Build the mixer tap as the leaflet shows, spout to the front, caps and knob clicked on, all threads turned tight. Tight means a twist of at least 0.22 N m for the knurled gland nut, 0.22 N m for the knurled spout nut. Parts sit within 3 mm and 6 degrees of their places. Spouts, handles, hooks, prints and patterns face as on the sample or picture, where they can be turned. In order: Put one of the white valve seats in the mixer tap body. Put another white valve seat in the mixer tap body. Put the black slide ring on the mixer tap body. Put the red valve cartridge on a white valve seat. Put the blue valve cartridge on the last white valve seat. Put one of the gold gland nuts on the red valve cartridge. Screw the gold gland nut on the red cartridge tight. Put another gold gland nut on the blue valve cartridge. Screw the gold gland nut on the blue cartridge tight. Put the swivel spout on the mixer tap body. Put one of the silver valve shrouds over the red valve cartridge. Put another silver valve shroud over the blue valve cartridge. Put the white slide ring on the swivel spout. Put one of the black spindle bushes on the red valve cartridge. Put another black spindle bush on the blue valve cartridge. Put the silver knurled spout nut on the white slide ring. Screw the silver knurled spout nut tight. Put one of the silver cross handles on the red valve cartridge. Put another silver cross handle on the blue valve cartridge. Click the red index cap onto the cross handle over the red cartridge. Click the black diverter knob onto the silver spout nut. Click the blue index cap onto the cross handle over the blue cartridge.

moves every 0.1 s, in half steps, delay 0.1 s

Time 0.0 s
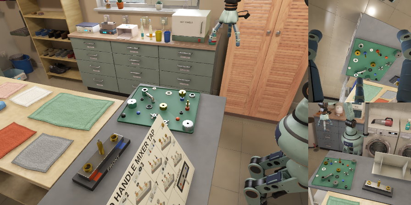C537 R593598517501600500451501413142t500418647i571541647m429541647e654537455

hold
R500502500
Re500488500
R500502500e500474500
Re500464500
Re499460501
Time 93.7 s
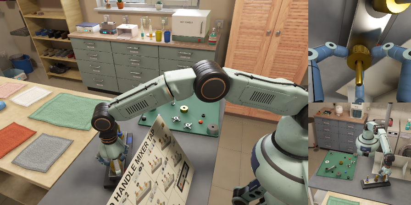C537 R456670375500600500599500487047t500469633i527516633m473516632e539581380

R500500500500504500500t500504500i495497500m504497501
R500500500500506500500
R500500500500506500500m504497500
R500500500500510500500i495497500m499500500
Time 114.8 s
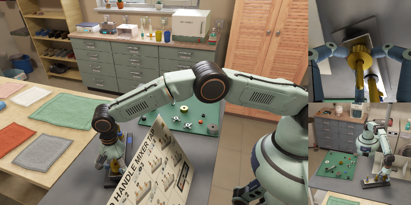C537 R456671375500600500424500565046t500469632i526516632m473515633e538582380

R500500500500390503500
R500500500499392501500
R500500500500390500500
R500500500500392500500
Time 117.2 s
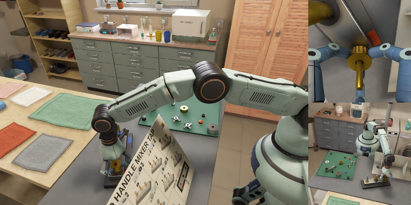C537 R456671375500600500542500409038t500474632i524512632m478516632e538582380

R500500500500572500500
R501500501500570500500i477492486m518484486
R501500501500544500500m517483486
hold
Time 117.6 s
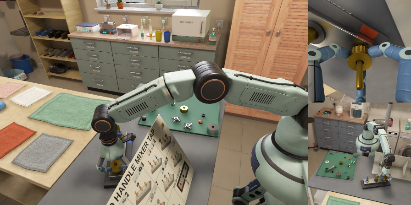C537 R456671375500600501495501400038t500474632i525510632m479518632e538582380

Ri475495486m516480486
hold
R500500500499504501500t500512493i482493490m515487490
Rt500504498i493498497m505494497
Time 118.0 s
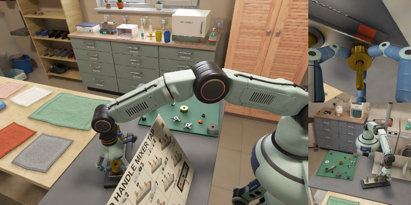C537 R456671375500600500493500400038t500474632i525510632m479518632e538582380

Rt500499500i501500500m499500500
Rt500497500i502502500m497501500
Rt500495501i504503501m495502501
hold
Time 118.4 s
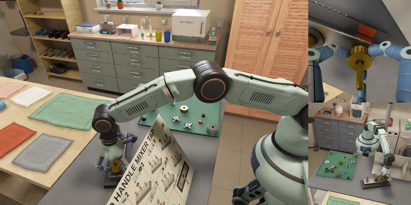C537 R456671375500600500491500400042t500471633i527510632m478520632e538581380

hold
Ri500503501m498498501
R500498500t500499500m498497500
R500478500i499503500m498497500
R500454500i500502500m498498500
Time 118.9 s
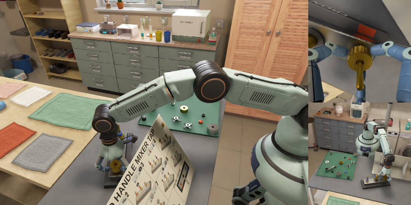C537 R456671375500600500491500400048t500468633i529514633m473518633e539580380

R501432501i500502500
R505422507
R518432527499504499500
R539454552499510499500
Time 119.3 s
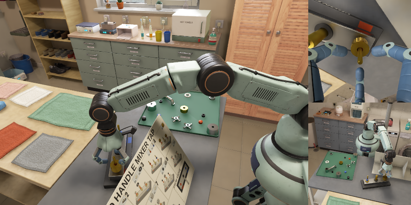C537 R457656376499600500491500400049t500467633i528516633m472517633e542572382

R559474578501514499500
R570488593501516499500
R574498600500518500500
R574502600500520500500
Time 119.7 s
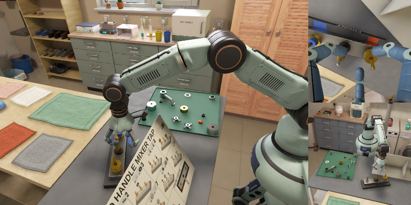C537 R469651391500600500481500402049t500467633i528516633m472517633e550559388

R576506598501520499500
R574508597501520499500
R573512598501522499500
R576514601501524499500
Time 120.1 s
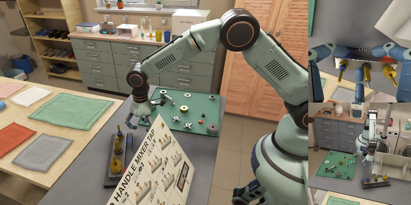C537 R487652415499600500465500406049t500467633i528516633m472517633e562547400

R576516601501524499500
R574516597501522499500
R574520597501522499500
R574522597500522500500
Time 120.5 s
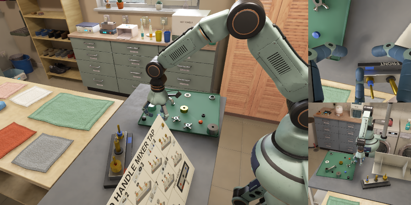C537 R505656437500600500449500414049t500467633i528516633m472517633e570543410

R573524598500522500500
R574524597501522499500
R573528596501520499500
R570532593501520499500
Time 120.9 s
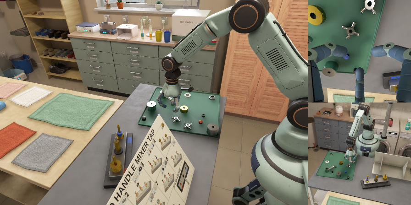C537 R521662458499600499435499424049t500467633i528516633m472517633e575544420

R565536586501518499500
R556538572501516499500
R539536549501516499500
R521530527501514499500
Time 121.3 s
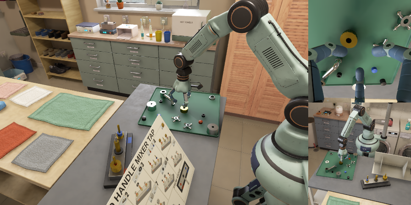C537 R535670476500600499425500434049t500467633i528516633m472517633e577548431

R508516512
R502506504501502501500
hold
hold
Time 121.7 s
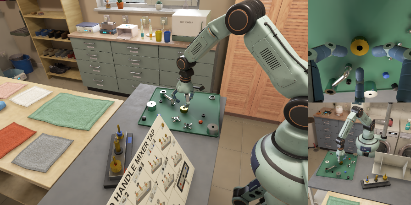C537 R537673478500600500422500437049t500467633i528516633m472517633e577549432

R501514499
R501532499
R501544499
R500544500
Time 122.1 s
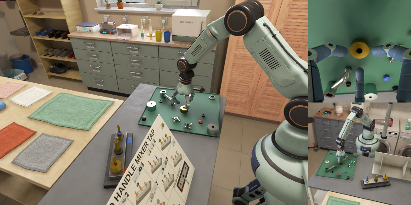C537 R537677478500600500422500437049t500467633i528516633m472517633e575552434

R501536499
R500524500
R500512500
hold
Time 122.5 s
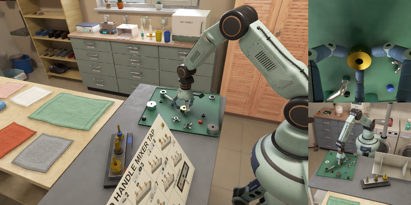C537 R537684478500600500422500437049t500467633i528516633m472517633e574555436

hold
Rt500505499i495498499m504497499
hold
hold
Ri496497500m504497500
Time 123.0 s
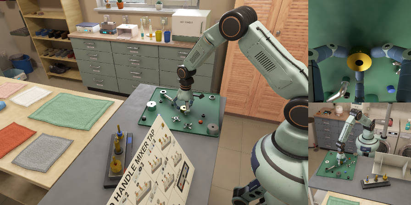C537 R537684478500600500422500437042t500471633i525515633m475515633e574556436

Rt500496501i500499500m501500500
Rt500502499i493495496m508495496
Rt500509496i486492491m515492491
Rt500514493i481490487m519489487
R500496500t500509496i486494493m514493492
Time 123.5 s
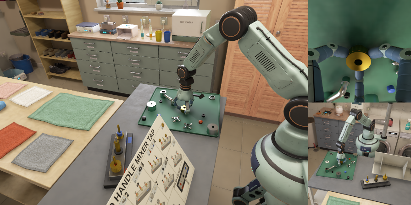C537 R537685478500600500422500437038t500471633i523512631m477513632e574556436

R496482496499498499500i488494494m512494494
R484468488499492499500t500508497
R459456471500478500500
R435450452500462500500
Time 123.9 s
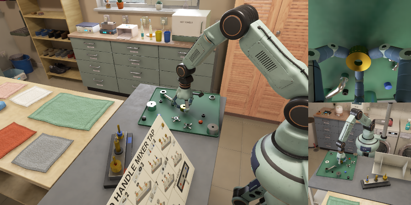C537 R534680476500600500425500433038t500471633i523512631m477513632e573553432

R418450442500452500500t500510495i486493492m514493492
R409452436500446500500t500511494i484492490m516492490
R408454435500442500500t500513493i482491489m518491489
R409456434500440500500t500512494
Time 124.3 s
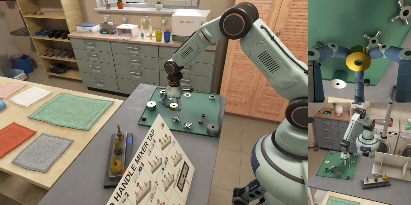C537 R516669463501600500455500411038t500472632i523512631m477513631e568551422

R408458432499436501500
R406460434499434501500
R406462434499432501500
R408464432499432501500
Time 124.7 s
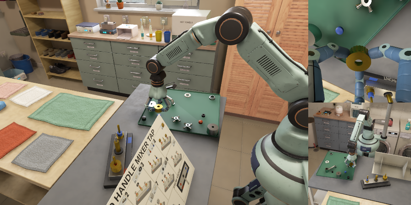C537 R495659449501600500503500400038t500472632i523512631m477513631e560554414

R408466432499434501500
R406470434499434501500
R405474432499436501500
R408478432499440501500
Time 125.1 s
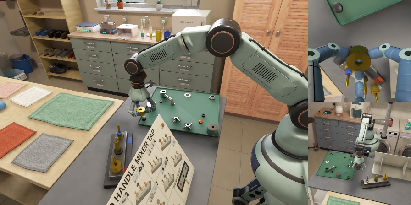C537 R474652434501600500552499414038t500472632i523512631m477513631e550564408

R412484436499442501500
R422494446500446503500
R447508463500452503500
R469516480500460503500
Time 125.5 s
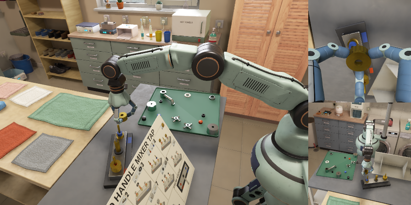C537 R456650422501600500583499444038t500472632i523512631m477513631e540583403

R487510494499478501500
R496502499499492501500
hold
hold
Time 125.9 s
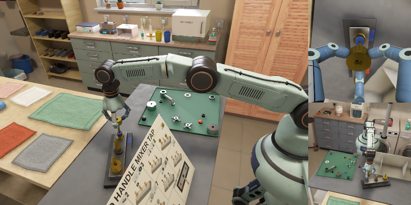C537 R454652420501600499590499457038t500472632i523512631m477513631e538587402

R501506501502502504500
R504514501503502506500
R506522500502500504500
R501534499
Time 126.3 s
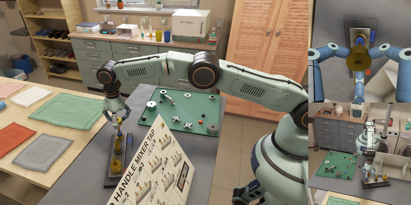C537 R454654420498600501590502456038t500472632i523512631m477513631e540582402

R500544500
R500550500t500510495i484493491m516492491
R499548501t500508496i487495494m512494494
R500544500
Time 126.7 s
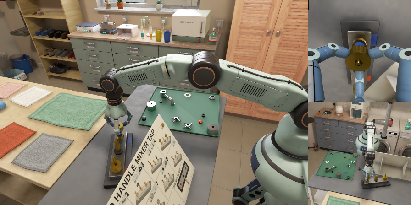C537 R454662420498600500590502457038t500472632i523512631m477513631e539584402

R500534500
R500522500
hold
R501504501i487493493m514493493
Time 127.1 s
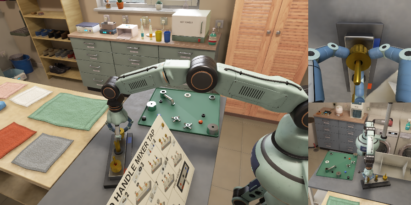C537 R454670420497600501590503457038t500472632i522513631m477513632e538587402

Rt500510495i485492492m516492491
Rt500512494i484491490m518491489
R500502500500508500500i483491490
R500502500500546500500
R500504500500588500500
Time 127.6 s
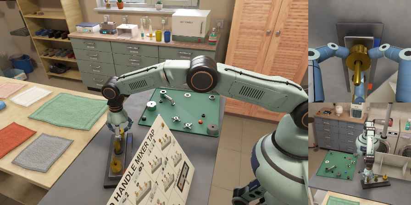C537 R454670420497600501587503451038t500472632i522512631m477513632e538587402

R500504500499608499500
R499504499499612499500
R500504500499612499500
R499504501500610500500
